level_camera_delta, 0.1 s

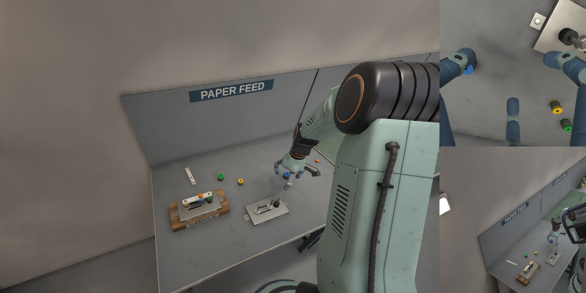R 300 606 455, -1 100 0, -98 0 -21, 84, tips 0 -56 147, 42 24 147, -39 23 145. Base. Camera 1571, 0 67 74, 100 0 0

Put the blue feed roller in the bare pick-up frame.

R511512518500504499480t500509500i490494491m510494489 B500500500
